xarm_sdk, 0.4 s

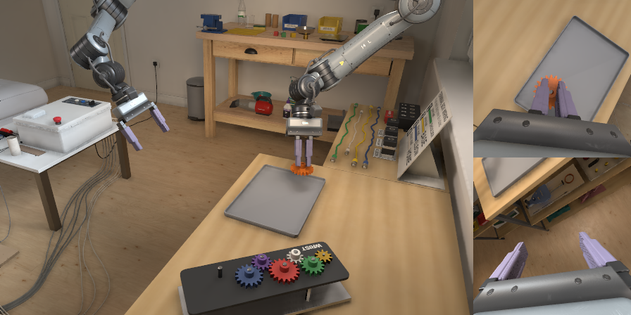R 411 15 126, -21 50 -84, 97 1 -24, 94. L 187 398 92, 39 32 -86, 63 -78 0, 17. Base. Camera 980 816 573, -68 -56 -47, -65 76 2
right.set_servo_cartesian([410.7, 14.6, 126.2, -164.1, -29.1, 82.7])
right.set_gripper_position(850)
left.set_servo_cartesian([187.1, 398.3, 92.1, -179.8, -30.5, 38.9])
left.set_gripper_position(151)
base.move(0.0, 0.0, 0.0)

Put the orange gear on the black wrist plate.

right.set_servo_cartesian([411.0, 14.7, 126.2, -164.1, -29.1, 82.7])
left.set_servo_cartesian([278.3, 416.9, 101.1, -180.3, -30.5, 36.8])
left.set_gripper_position(0)
